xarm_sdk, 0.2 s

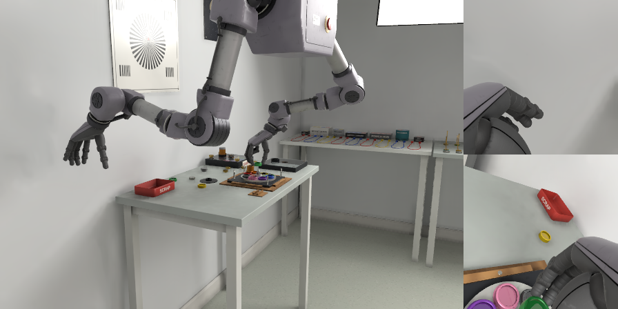R 306 -363 95, 0 0 -100, 70 71 0, 30, tips 15 24 124, 22 69 125, 5 69 126, -12 41 59, -27 39 54. L 511 317 190, 0 0 -100, -100 0 0, 96, tips 15 12 123, 26 -105 124, 5 -106 125, -16 -106 122, -40 -102 103. Base. Camera -474 1054 434, 53 -83 -19, -84 -54 0
right.set_servo_cartesian([306.3, -362.6, 94.8, -180.0, 0.2, 135.5])
right.set_gripper_position(265)
right.move_thumb(14.8, 24.2, 124.5)
right.move_index(22.5, 69.0, 125.2)
right.move_middle(5.0, 69.4, 125.9)
right.move_ring(-11.5, 41.1, 58.7)
right.move_little(-27.4, 38.9, 53.5)
left.set_servo_cartesian([511.1, 317.1, 189.9, 180.0, -0.1, -90.0])
left.set_gripper_position(850)
left.move_thumb(15.0, 12.0, 123.1)
left.move_index(25.9, -105.4, 124.4)
left.move_middle(5.0, -106.2, 125.3)
left.move_ring(-16.1, -106.3, 121.7)
left.move_little(-39.7, -102.0, 103.2)
base.move(0.0, 0.0, 0.0)

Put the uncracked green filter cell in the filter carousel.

right.set_servo_cartesian([281.7, -402.8, 75.8, -180.0, 0.2, 134.6])
right.set_gripper_position(135)
right.move_thumb(16.1, 33.0, 123.3)
right.move_index(22.5, 65.8, 124.6)
right.move_middle(5.0, 64.9, 124.4)
right.move_ring(-11.4, 40.6, 58.9)
right.move_little(-27.2, 39.0, 53.5)
left.set_servo_cartesian([511.5, 317.4, 190.1, 180.0, 0.0, -90.0])
